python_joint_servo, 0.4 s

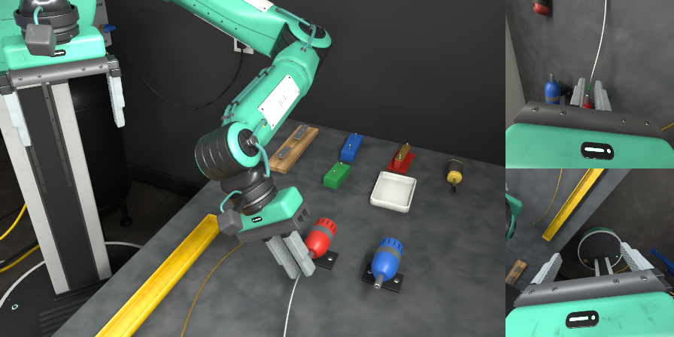R joints 95 13 -87 101 -84 93 -92, 499 48 1117, 0 0 -100, 0 -100 0, 110. L joints 56 43 -72 96 30 -85 0, 680 306 901, 47 34 -82, -66 -49 -58, 18. Torso joints 710. Camera 1092 18 1403, -75 38 -55, 45 89 0
right.servo_j([1.665, 0.229, -1.525, 1.765, -1.471, 1.619, -1.601])
right.gripper.move(0.110)
left.servo_j([0.983, 0.746, -1.263, 1.679, 0.520, -1.478, -0.005])
left.gripper.move(0.018)
torso.move(0.710)

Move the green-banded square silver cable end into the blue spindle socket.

left.servo_j([0.984, 0.737, -1.262, 1.671, 0.520, -1.486, 0.001])
left.gripper.move(0.000)
